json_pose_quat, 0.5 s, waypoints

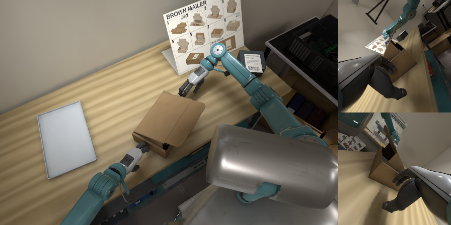R 584 -191 50, -4 34 -94, -10 93 35, 63, tips 15 8 124, 21 85 125, 4 86 125. L 423 143 50, 17 -30 -94, -47 81 -34, 59, tips 15 -9 124, 21 -84 125, 4 -83 125. Base. Camera 119 184 913, 43 -24 -87, -51 -86 -1
{"right": {"position": [0.584, -0.191, 0.050], "rotation": [0.009, 0.052, -0.983, -0.175], "gripper": 0.063, "thumb": [0.015, 0.008, 0.124], "index": [0.021, 0.085, 0.125], "middle": [0.004, 0.086, 0.125]}, "left": {"position": [0.423, 0.143, 0.050], "rotation": [0.043, -0.255, 0.951, -0.170], "gripper": 0.059, "thumb": [0.015, -0.009, 0.124], "index": [0.021, -0.084, 0.125], "middle": [0.004, -0.083, 0.125]}, "base": [0.000, 0.000, 0.000]}

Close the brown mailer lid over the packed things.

{"right": {"position": [0.570, -0.174, 0.042], "rotation": [0.004, 0.026, -0.985, -0.173], "thumb": [0.015, 0.007, 0.124]}, "left": {"position": [0.443, 0.133, 0.043], "rotation": [0.039, -0.237, 0.956, -0.171], "thumb": [0.016, -0.009, 0.124]}}
